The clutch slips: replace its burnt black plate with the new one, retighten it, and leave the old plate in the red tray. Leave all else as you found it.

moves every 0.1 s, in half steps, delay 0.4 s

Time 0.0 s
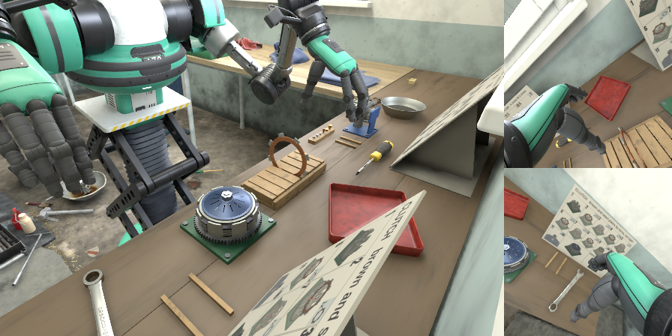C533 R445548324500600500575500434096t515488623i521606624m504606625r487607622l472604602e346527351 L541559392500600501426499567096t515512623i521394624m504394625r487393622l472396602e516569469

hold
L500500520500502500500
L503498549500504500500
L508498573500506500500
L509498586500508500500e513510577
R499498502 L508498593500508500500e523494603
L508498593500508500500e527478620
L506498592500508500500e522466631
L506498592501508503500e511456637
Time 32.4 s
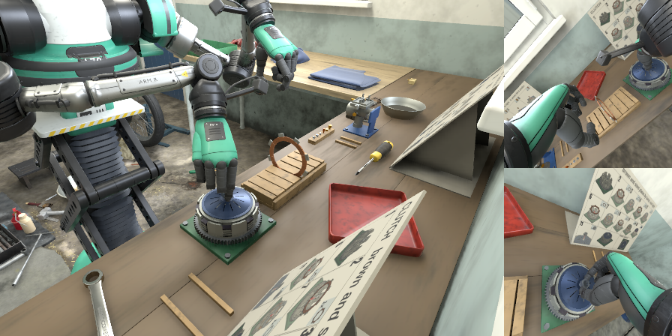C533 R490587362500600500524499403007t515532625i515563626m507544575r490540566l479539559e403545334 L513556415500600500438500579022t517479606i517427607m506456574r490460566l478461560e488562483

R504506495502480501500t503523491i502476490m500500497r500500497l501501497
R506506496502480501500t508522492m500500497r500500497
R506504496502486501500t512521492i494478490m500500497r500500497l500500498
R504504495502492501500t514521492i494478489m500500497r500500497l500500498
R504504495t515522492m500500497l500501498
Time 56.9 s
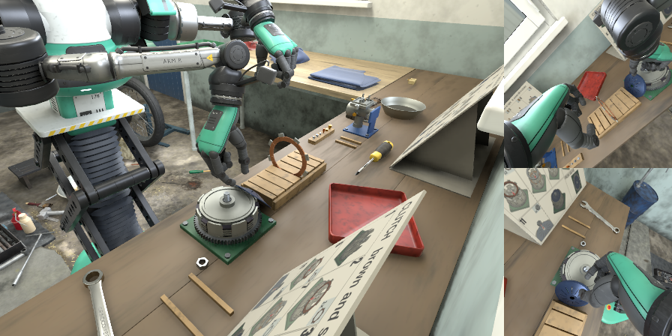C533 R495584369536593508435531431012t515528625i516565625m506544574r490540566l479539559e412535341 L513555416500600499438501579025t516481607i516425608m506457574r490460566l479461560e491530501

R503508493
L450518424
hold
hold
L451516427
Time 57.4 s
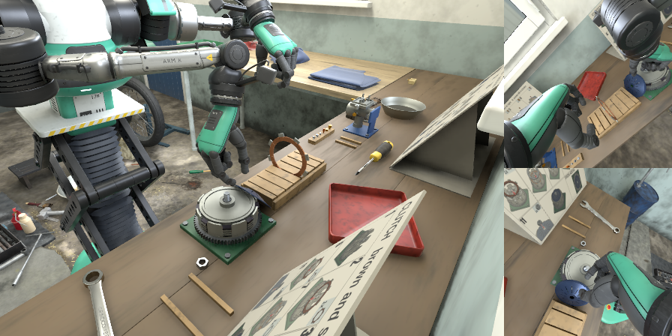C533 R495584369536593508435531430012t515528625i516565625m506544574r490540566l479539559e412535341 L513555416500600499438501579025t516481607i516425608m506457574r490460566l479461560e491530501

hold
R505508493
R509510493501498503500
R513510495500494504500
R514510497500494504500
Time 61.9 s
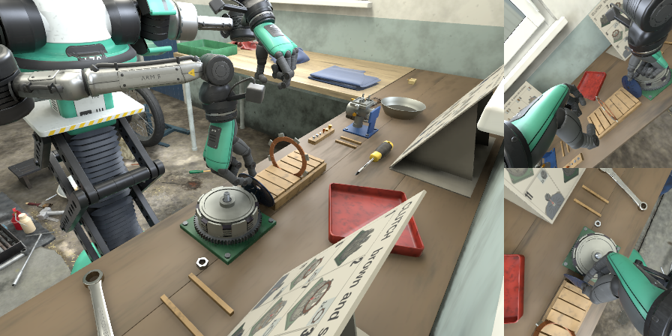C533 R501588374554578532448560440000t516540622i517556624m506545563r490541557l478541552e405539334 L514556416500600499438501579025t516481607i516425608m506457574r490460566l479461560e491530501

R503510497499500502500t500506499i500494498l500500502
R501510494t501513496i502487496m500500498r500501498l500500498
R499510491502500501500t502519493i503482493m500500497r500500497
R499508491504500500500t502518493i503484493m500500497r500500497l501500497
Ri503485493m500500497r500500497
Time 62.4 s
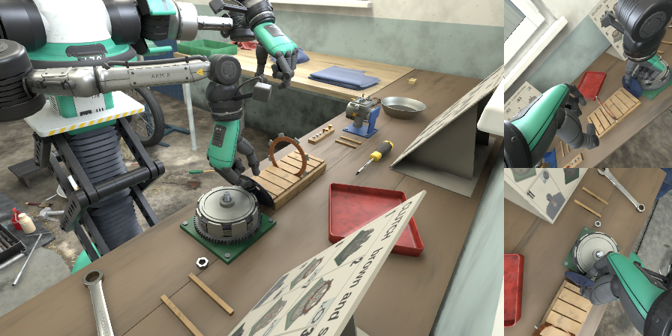C533 R502589375551581529446556437003t515534624i515561626m507544573r490540565l479539560e408539337 L514556416500600499438501579025t516481607i516425608m506457574r490460566l479461560e491530501

R502506494503500499500m500500497r500500497l501501498
R502506494503500499500i503484493m500500497l500501498
Rm500500497r500500497l500500498
Rm500500497l500500498
R503508497t501516493i496484492m500500497r500501497l500501498
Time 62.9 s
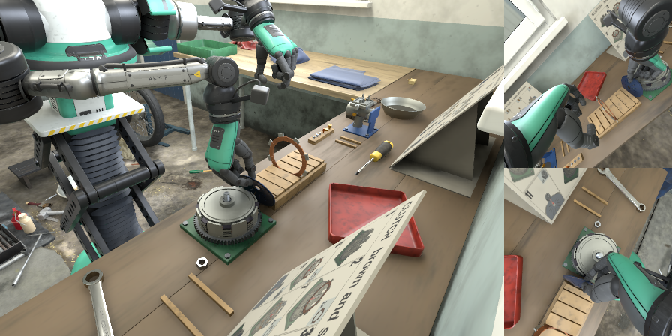C533 R501589374552580529446557438000t516543622i518554624m507544569r490540561l479540556e407539336 L514556416500600499438501579025t516481607i516425608m506457574r490460566l479461560e491530501

hold
Rt503516493m500501498l500501498
Rt505513495i499488495m500501498r499501499
Rt506511496i500490496l500501499
R504508495t506509497i500492497r500502499
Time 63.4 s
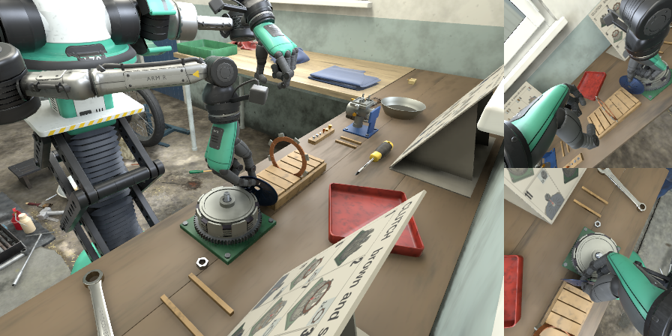C533 R501589374552580530447558438000t514543622i520553624m507544565r490541557l479541553e406539336 L513556416500600499438501579025t516481607i516425608m506457574r490460566l479461560e491530501

Rt506508497i500493497
Rt506508498i500494498
Rt506507498i500495498
R503506497
Rt505506498i500495498
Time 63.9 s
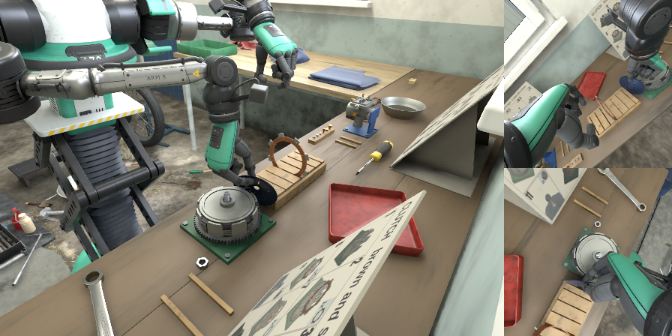C533 R501589374552580530447558438000t514542623i518553624m507545563r490542556l478542551e406539336 L513556416500600499438501579025t516481607i516425608m506457574r490460566l479461560e491530501

hold
Rt504507498
R502506494
hold
R502504494
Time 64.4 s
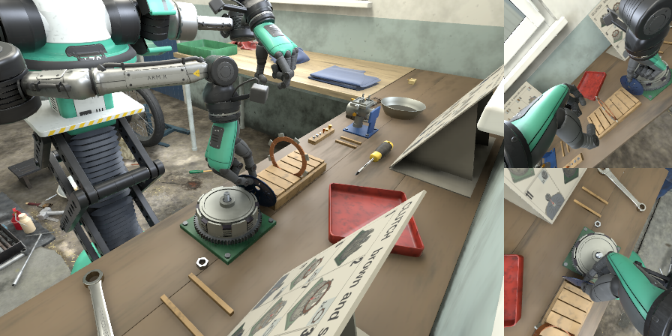C533 R501589374552580530447558438000t516542623i516554624m507545563r490543556l478542551e407539336 L514556416500600499438501579025t516481607i516425608m506457574r490460566l479461560e491530501

R501494494t502506498
R499482491
R498470488504500500500
R497456488506498501500e548458546
R495444487e549450547
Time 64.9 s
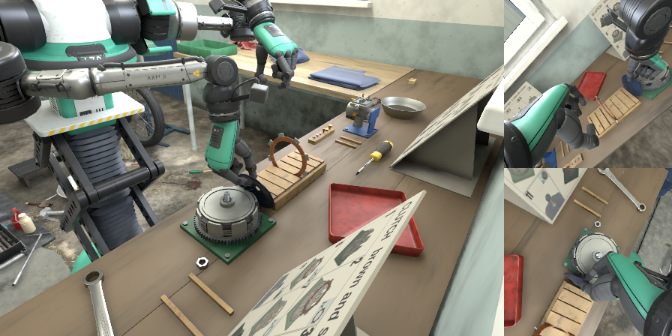C533 R501588374552580530447558438000t517542623i516554624m507545563r490543556l478542551e406539336 L514556416500600499438501579025t516481607i516425608m506457574r490460566l479461560e491530501

R494438484506498501500e551452548
R493436482508496501500e548452546
R487438475508496501500t501506498e544450540
R472450458508498501500
R459466439506498501500
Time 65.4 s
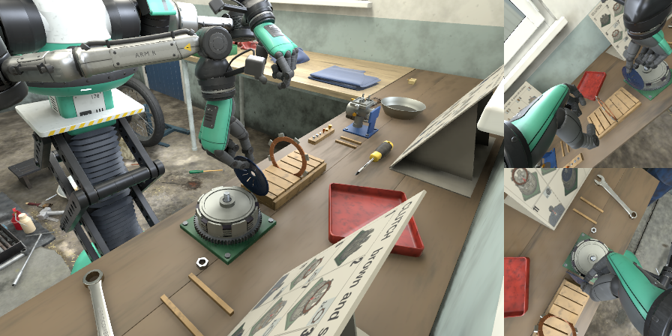C533 R499575372552579532447559439000t517542623i516554624m507545563r490543556l478542551e405534333 L514556416500600499438501579025t516481607i516425608m506457574r490460566l479461560e491530501

R446486423506498501500 L449514426
R440500418508498501500 L445516420
R439506415508496501500e489482491 L431526397503520508500
R440506416508496501500 L416538371502518510500
R441506414508498501500t500506497i501494498 L408542354499516508500
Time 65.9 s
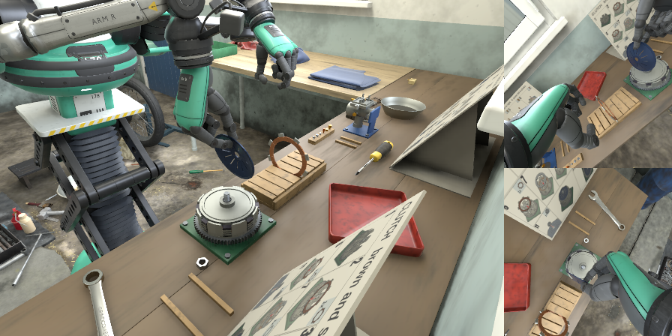C533 R491561362551578537449562441000t517542624i516554624m507545563r490543556l478542551e397530325 L514556416500600499438501579025t516481607i516425608m506457574r490460566l479461560e491530501

R445510415508496501500 L404542348497514507500e498508504
R450518420508494501500 L400540348494514508500
R454526426506492502500 L404536352492510508500
R462542440506492502500 L409536357492508508500
R474556459 L411536362492508508500
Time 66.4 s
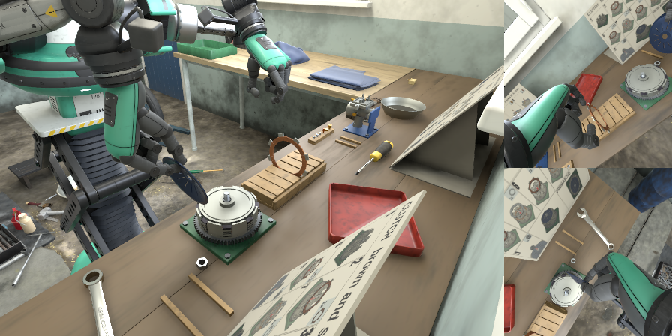C533 R472561340551575542450565443000t516542623i516554624m507545563r490543556l478542551e376532315 L508561403500600499435500576025t516481607i516425608m506457574r490460566l479461560e495534491

R486568472e514500502 L422538367495504507500
R493572480e521500502 L434540374495502507500
R497568486 L448544388495500507500
R500556489 L459550402496498505500
R505534493 L470554418
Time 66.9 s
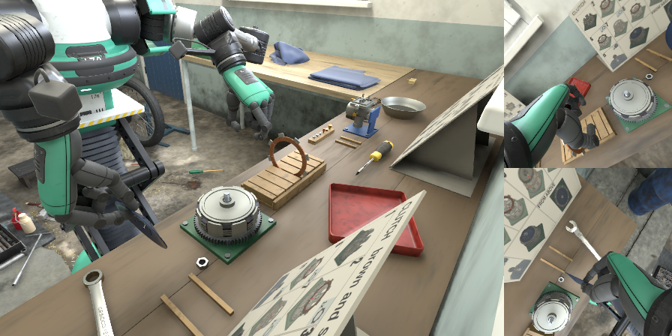C533 R459570325550574545451567444000t516541623i516554624m507545563r490543556l478542551e361536312 L498572381500600501428499570025t516481607i516425608m506457574r490460566l479461560e498541467

L479558428498500506500
L486556435
L490550443498498504500
L491536455
L496520463
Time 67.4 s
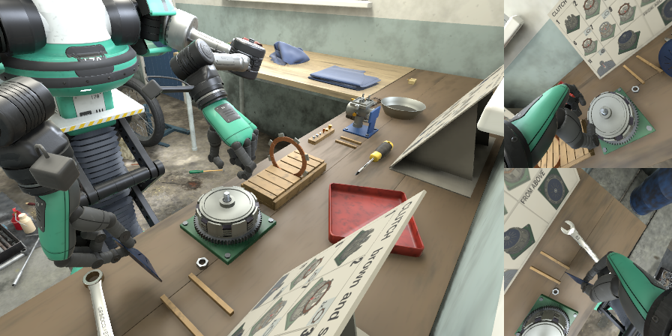C533 R457583322550574545451567444000t516541623i516554624m507545563r490543556l478542551e358540312 L491585364500600500426500567025t516481607i516425608m506457574r490460566l479461560e493549448

hold
R509506499
hold
Rt500506498i501493498
R509506499 L498512469
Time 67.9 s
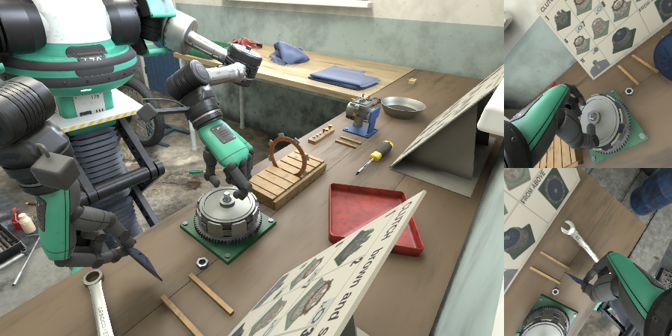C533 R456583322550574545451567444000t516541623i516554624m507545563r490543556l478542551e358540312 L490590361500600500425500567025t516481607i516425608m506457574r490460566l479461560e492552445

hold
hold
R509504499
L498526469
L498540469
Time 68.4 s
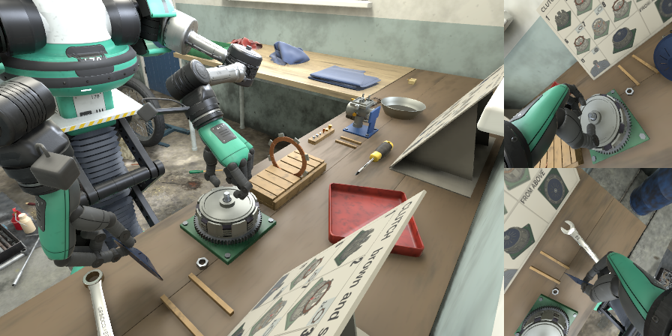C533 R456583322550574545451567444000t516541623i516554624m507545563r490543556l478542551e357540312 L490590361500600500425501567025t516481607i516425608m506457574r490460566l479461560e492552445

L499544471
L499542471
L499536471
L498530469t500498500i500503500
L498522469t501495500i501505500
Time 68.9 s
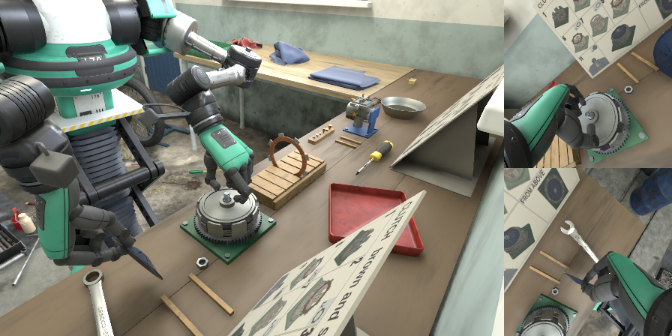C533 R456583322550574545451567444000t516541623i516554624m507545563r490543556l478542551e357540312 L490594361500600500426500567025t516481607i516425608m506457574r490460566l479461560e491553446

L497518471500498504500
L499516471i501505500
L500516470500500504500i500505500
Li500505500
L497516471501500503500t500497500i500499500
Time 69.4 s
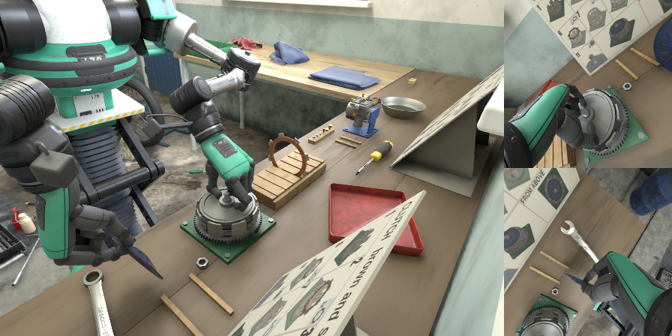C533 R456583322550574545451567444000t516541623i516554624m507545563r490543556l478542551e357540312 L490598361500600500425500567021t517478607i517428607m506457574r490460566l479461560e491555447

Lt500500499i500501500
Lt500497498i501505498m500500499r500500499l500500499
Lt500493497i501510496m500500497r500500497l500500497
Lt501489497i502512495
L499514471m500500497r500500497
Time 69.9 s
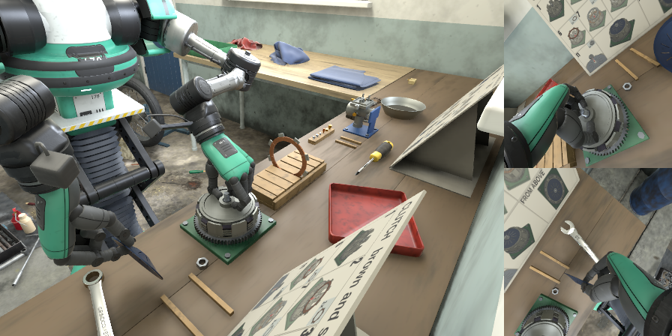C533 R456583322550574545451567444000t516541623i516554624m507545563r490543556l478542551e357540312 L490598361500600500426500567016t517476607i517432608m506457574r490460566l479461560e491555447

R509506499 Lt501489497i502512496m500500497r500500497l501499498
Lm500500497l501499498
L499506471i502512495m500500497r500500497l501499498
L498498469m500500497r500500497l500500498
L498486469e527478584
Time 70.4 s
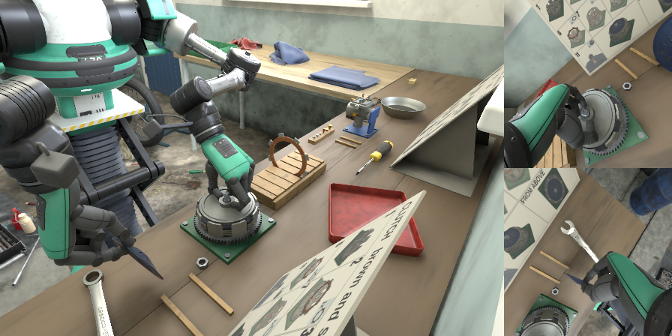C533 R456583322550574545451567444000t516541623i516554624m507545563r490543556l478542551e357540312 L490598361500600500426500567015t517475606i517434607m506456571r490460562l479460556e491555447

L498476469t500491496i502510495m500500497r500499497l500500498
Rt499506498 L497472471t501492497i502509496m500500497l500499498
L498476469499500506500t500496498i501506498
L499490467m500499497r500499499l500499499
Lt500494498i501508497l500499499
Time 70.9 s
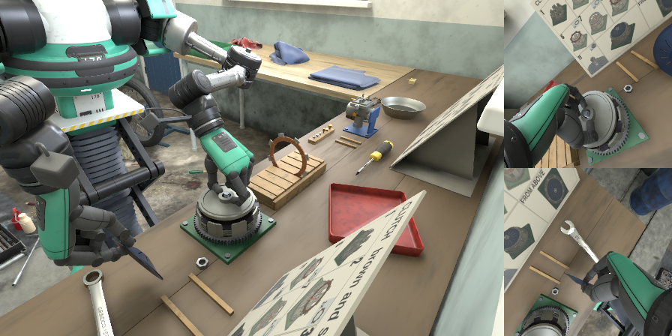C533 R456583322550574545451567444000t516541623i516554624m507545563r490543556l478542551e357540312 L490594361500600500426500567015t517474607i517434608m506456567r490460559l479460554e491553446

L494510467t500493497i501509496r499499499
Lt501492496i502510495r499499499
L499510467t501490496i502512495r499498499
R510514498 L513504460i502512494
R510522498 L529500452t500489496r500499500
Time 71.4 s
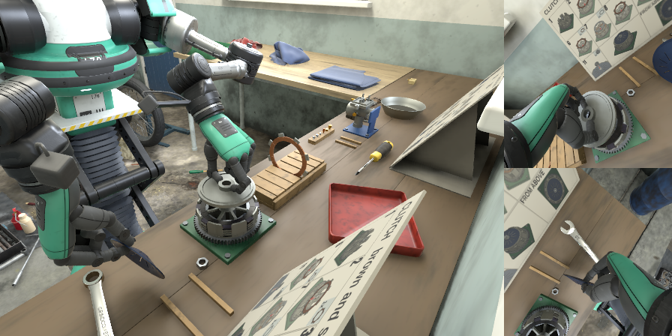C533 R456583322550574545451567444000t515541623i516554624m507545563r490543556l478542551e357540312 L490587361500600500426500567015t517474607i517434608m506455562r490458556l478458551e492550445

R511526500 L549506441502498505500
R511524500 L568514433
R509520499 L580518430
R509514499 L586524430499496506500e521490557
R509510499 L588528431
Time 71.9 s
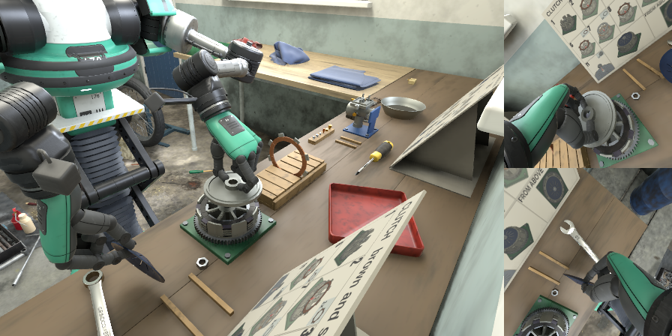C533 R456585322550574545451567444000t515541623i516554624m507545563r490543556l478542551e357540312 L495586359500600500426500567015t517474607i517434608m506455562r490457556l478458551e492549445

R509510499 L585538434502494505500
L572558444502492505500
R510508498 L556580456
L538594468
Rt501507498 L525600476503490503500
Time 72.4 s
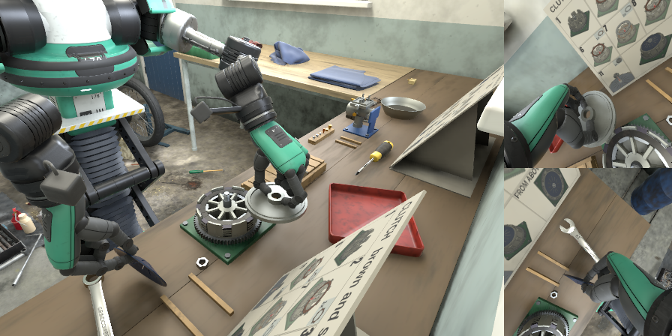C533 R456588322550574545451567444000t515541623i516554624m507545563r490543556l478542551e357542313 L517587348499600501426499567015t517474607i517434608m506455562r490457556l478458551e490545435

L521602481
L520596483
L522582483
L522566485e532514579
L522556485e533510580
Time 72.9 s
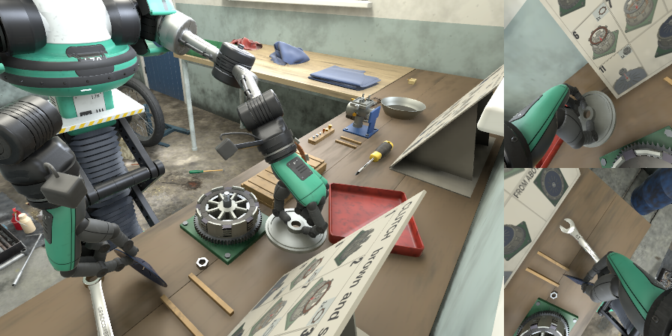C533 R456588322550574545451567444000t515541623i516554624m507545563r490543556l478542551e357542313 L522602345500600500426500567015t517474607i517434608m506455562r490457556l478458551e486551431

L522552485e533512580
L522548485e535514580
hold
L522536485507490503500
hold
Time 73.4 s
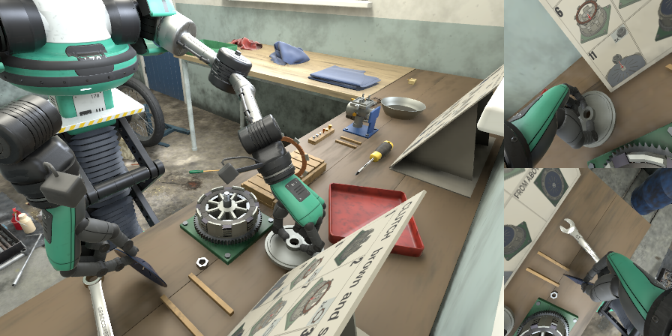C533 R456588322550574545451567444000t515541623i516554624m507545563r490543556l478542551e357541313 L522610345500600499426500567015t517474607i517434608m506455562r490457556l478458551e484553431

L522536485
L523536486505492504500
hold
hold
R509508499 L522538485
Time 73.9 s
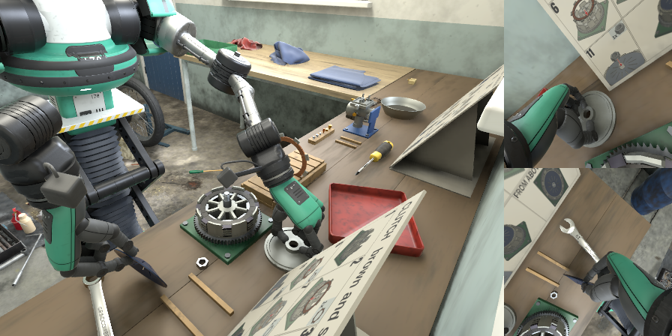C533 R456588322550574545451567444000t515541623i516554624m507545563r490543556l478542551e357542313 L522611345500600500425500566015t517474607i517434608m506455562r490457556l478458551e484553430

R509510499
R509510499 L522538485
hold
hold
L523538486
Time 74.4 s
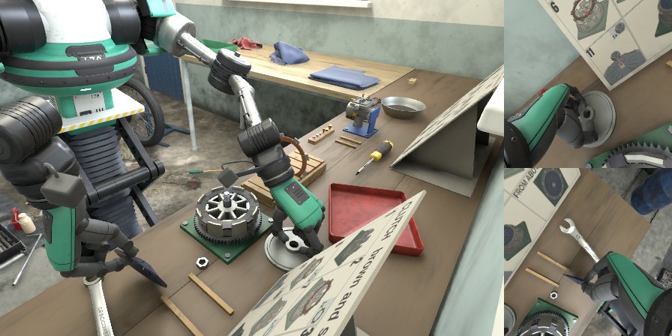C533 R456588322550574545451567444000t515541623i516554624m507545563r490543556l478542551e357542313 L522611345500600500426500567015t517474607i517434608m506455562r490457556l478458551e484553431

hold
L523540486
hold
hold
L523536486t502489496
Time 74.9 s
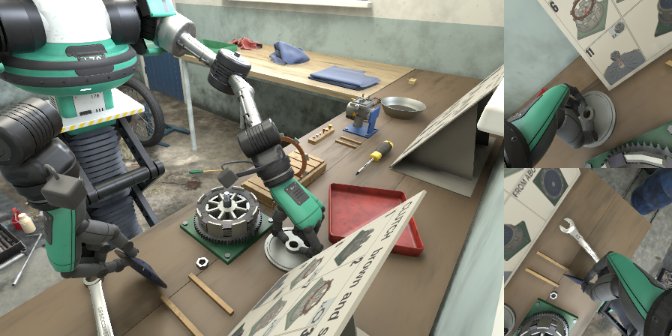C533 R456589322550574545451567444000t515541623i516554624m507545563r490543556l478542551e357542313 L522612345500600500426500567015t517474607i517434608m506455562r490457556l478458551e484553431

hold
hold
hold
Lt501490496i502511495
R509508499 L522538483t501496498i501505498
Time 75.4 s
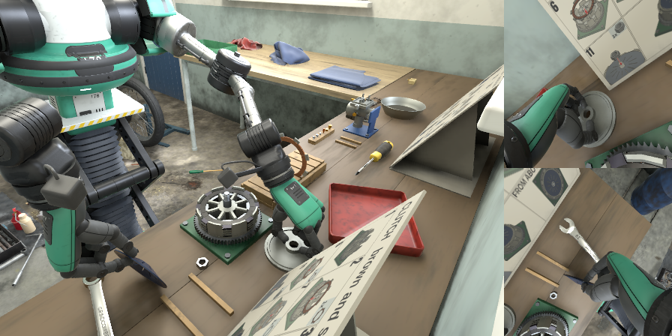C533 R456589322550574545451567444000t515541623i516554624m507545563r490543556l478542551e357542313 L522612345500600500426500567015t517474607i517434608m506455562r490457556l478458551e484554431

L522540483t500501500i500500501
R510510498 Li500499500
Lt500502500i500498500
Lt500503500i500498500
Lt499505500i499496500
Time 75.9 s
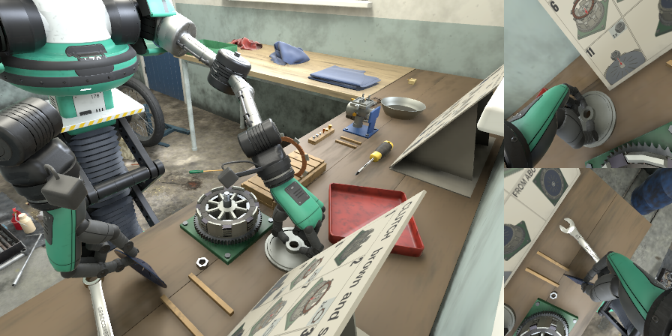C533 R456589322550574545451567444000t515541623i516554624m507545563r490543556l478542551e357542313 L522612345500600500426500567015t517474607i517433608m506455562r490457556l478458551e484554431

Lt499507500i499493500m500501505r500502503l501502502
Lt499506500i499492500m500502507r500501503l500501503
Lt499504500i499493500m500501508r500502506l501502506
Lt500502500m500500506r500501504l500501503
Lt500499500i500498500m500500505r500501507l501501505
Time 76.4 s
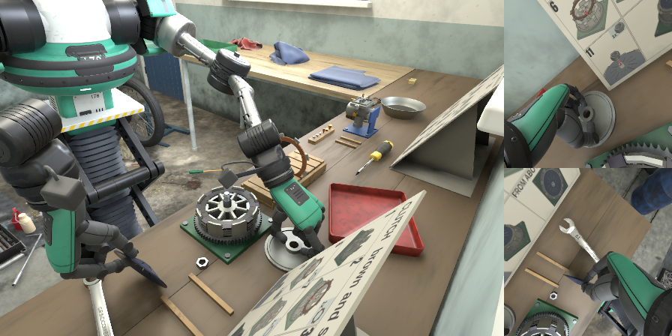C533 R456589322550574545451567444000t515541623i516554624m507545563r490543556l478542551e357542313 L522612345500600500426500567023t517480606i517429607m506455563r490457556l478458551e484554430

Rt502507498i501493497 L523538486t500496499i500505499m500500502r500501504
R509510499 L522520485t500491499i501510498m500500498r500500499l501500500
L520496483t501488498i502513497l500500497
L519472480504492506500t500502501i500498501m500501500r500500499l501500500
R511508500 L519458480i499494502m500500503r500500502l500500502
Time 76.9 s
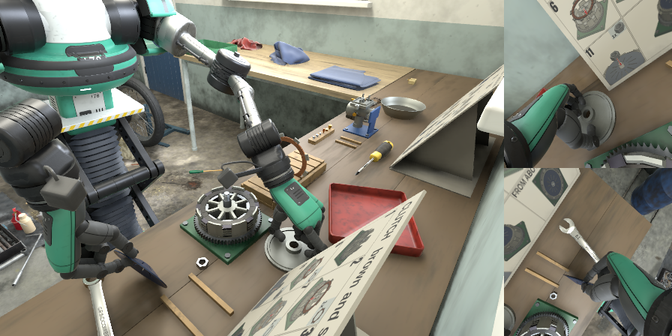C533 R456589322550574545451567444000t515541623i516554624m507545563r490543556l478542551e357542313 L522612345500600500426500567028t516482606i516423607m506457573r490460564l479461558e484554430

L512450481504494506500t500507501r500500502l500501502
L501446483i500501501r500500502l500500502
L474458495504496506500t501496500i501505500e553486610
L444480509502498505500e551498629
L423504517t500496500i500505500e545512634
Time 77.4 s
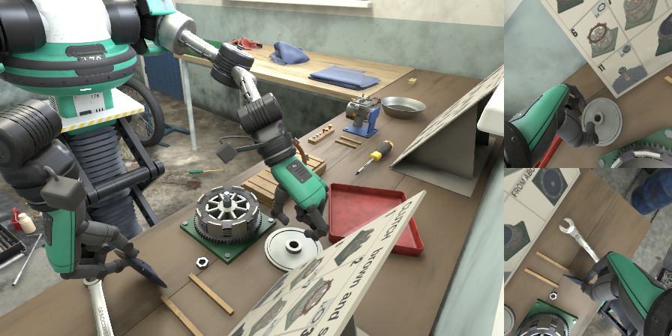C533 R456589322550574545451567444000t516541624i517553624m507545563r490543556l478542551e357542313 L522596345500600499425500566023t516480607i517426607m506457573r490460564l479461558e487548432

L413512519501500507500t500497500i500505500e539516632
L409516520e532516629
L407516519t500498500e526512622
L403514517t500497500e523510619
L402514517501502507500t500498500e519510613
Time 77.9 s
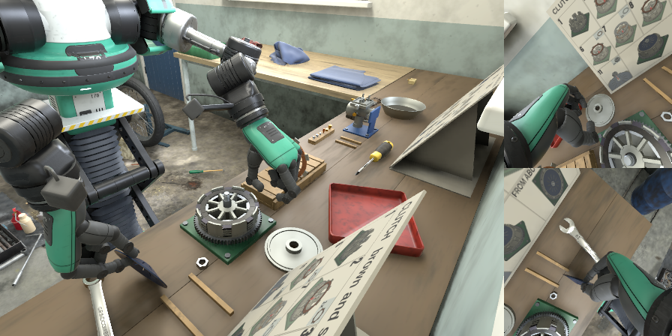C533 R456589322550574545451567444000t516541624i517553624m507545563r490543556l478542551e357542313 L508585353501600499425501566017t517476606i517432608m506456574r490460566l479461560e491546439

L416522508t500498499i500503499l500500499e516510609
L436536497t501499500i500500501l500501500
L457548484i500499500l500501500
Rt501508497i501495498 L479550473500502504500l500500501
L487540468
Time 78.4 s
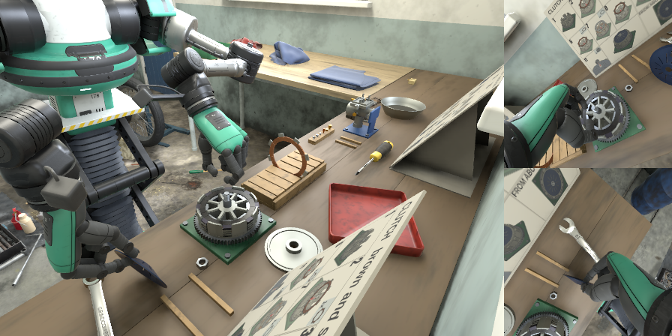C533 R456589322550574545451567444000t516541624i517553624m507545563r490543556l478542551e357542313 L484587367500600499425501566011t517472606i518435607m506456574r490460566l479461560e493551449

L491524466
L491514466
hold
hold
hold
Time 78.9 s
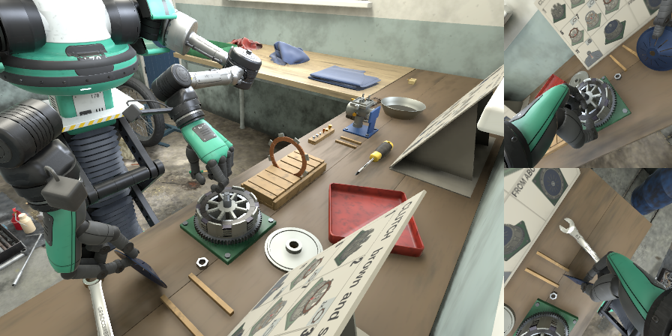C533 R456589322550574545451567444000t516541623i517553624m507545563r490543556l478542551e357542313 L479594370500600500425500566011t518471607i518435607m506456574r490460566l478461560e491555451

hold
L491508466
hold
hold
hold
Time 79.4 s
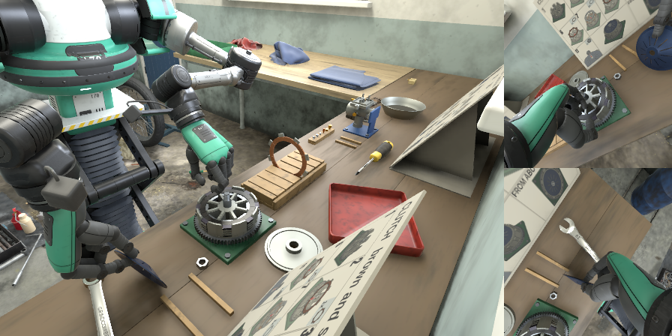C533 R456589322550574545451567444000t516541623i517553624m507545563r490543556l478542551e357542313 L479595370500600500425500566011t518471607i518435607m506456574r490460566l478461560e491555451

L493522466
L494534469
L496536470498502504500
L494530469
L494534469
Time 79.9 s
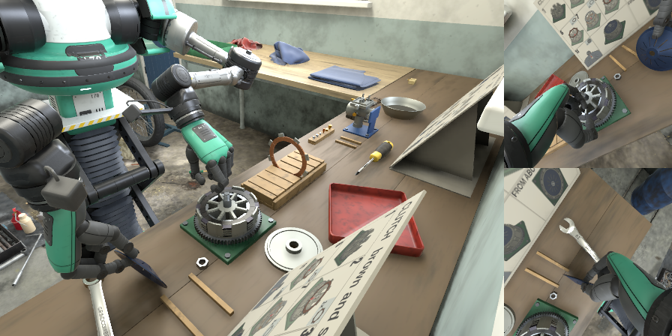C533 R456589322550574545451567444000t516541623i517553624m507545563r490543556l478542551e357542313 L479595370500600500425500566011t518471607i518435607m506456574r490460566l478461560e491555451

L494534469i500498501
L494534469i499497502
Li499496502
Li499495502
Li499494502
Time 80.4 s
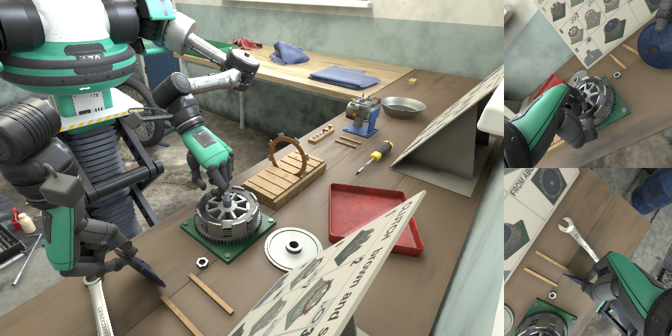C533 R455589323550574545451567444000t515541623i517554624m507545563r490543556l478542551e357542313 L480598370503600497425504566009t518471607i518438606m506456574r490460566l478461560e490557452

L493530471i499493502
L493520471
L493508471510504513500i499493502
L496504470508496512500i499493501
L496504470506486511500i499492501e519482571
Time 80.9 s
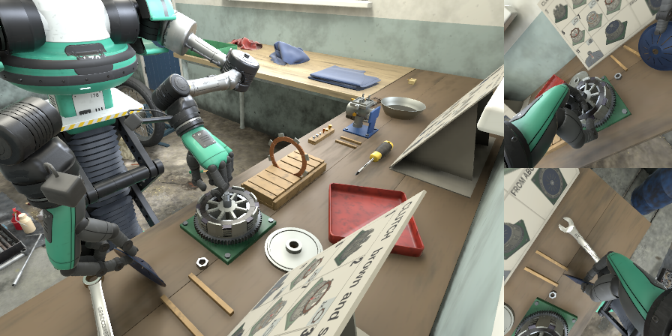C533 R456589323550574545451567444000t515541623i517554624m507545563r490543556l478542551e357542313 L480598370504600495425506565009t518471607i518438607m506456574r490460566l478461560e490557452

L497508471504472511500
L496514470505464509500
L497516471503468508500
L501518472502474505500i500503500
L502518475503484503500i501505499
